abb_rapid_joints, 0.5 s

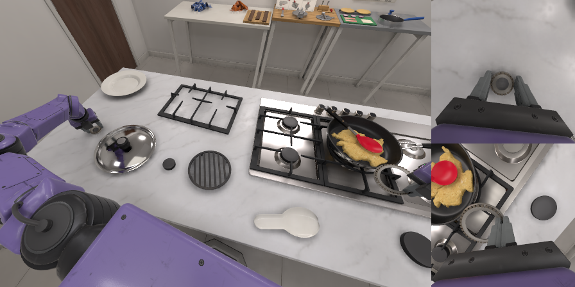R joints 120 76 60 110 50 95 40, 515 -412 1078, 27 -19 -95, -58 -82 0, 4. L joints 99 93 56 60 76 57 16, 362 806 929, 19 32 -93, 86 -50 0, 50. Torso joints 841. Base. Head 25 54. Camera 117 31 1547, 53 25 -81, 42 -91 0
T_ROB_R: MoveAbsJ [120.2,76.2,59.6,109.7,49.5,95.5,39.9], vmax, fine, tool0;
T_ROB_R: g_MoveTo 3.7;
T_ROB_L: MoveAbsJ [99.0,92.6,55.8,59.9,76.2,57.1,15.7], vmax, fine, tool0;
T_ROB_L: g_MoveTo 50.3;
Set_torso [840.6];
Set_base [0.0,0.0,0.0];
Set_head [25.0,53.9];

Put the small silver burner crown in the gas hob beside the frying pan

T_ROB_R: g_MoveTo 0.0;
T_ROB_L: MoveAbsJ [104.5,98.7,67.1,67.2,62.8,72.0,4.0], vmax, fine, tool0;
T_ROB_L: g_MoveTo 40.4;
